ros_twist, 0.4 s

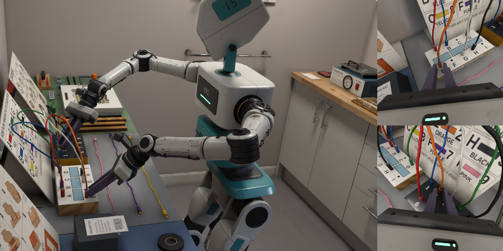R 661 -155 75, 56 41 -72, 59 -80 0, 20. L 597 208 74, 64 -27 -72, -39 -92 0, 20. Base. Camera 768 1420 840, -34 -86 -39, -94 33 10

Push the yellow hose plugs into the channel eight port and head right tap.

right_twist: {linear: {x: -0.056, y: -0.040, z: 0.076}, angular: {x: -0.52, y: 0.27, z: 0.27}}
right_gripper: {position: 0.020}
left_twist: {linear: {x: -0.045, y: 0.018, z: 0.054}, angular: {x: 0.50, y: 0.33, z: -0.35}}
left_gripper: {position: 0.020}
cmd_vel: {linear: {x: 0.000, y: 0.000}, angular: {z: 0.000}}
